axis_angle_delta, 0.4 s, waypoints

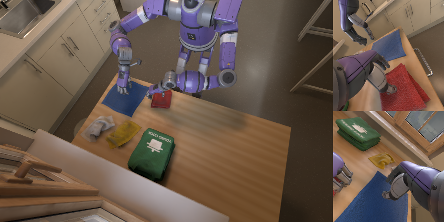R 503 -243 943, 0 0 -100, 100 3 0, 31, tips 15 24 125, 21 70 126, 4 70 126, -13 69 122. L 444 -87 870, 0 1 -100, -27 96 1, 60, tips 15 -9 124, 21 -85 126, 4 -85 125, -12 -85 122. Base. Camera 921 266 1816, -37 -24 -90, -39 92 -8

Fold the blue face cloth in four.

right position: 0.0 0.0 0.0; gripper: 3.1; thumb: 0.0 0.0 0.0; index: 0.0 0.0 0.0; middle: 0.0 0.0 0.0; ring: 0.0 0.0 0.0
left position: 0.2 -0.7 4.7; rotation: -0.91 0.23 0.34 0.8; gripper: 6.0; thumb: 0.0 -0.1 0.0; index: 0.0 0.1 0.0; middle: 0.0 0.1 0.0; ring: 0.0 0.0 0.0
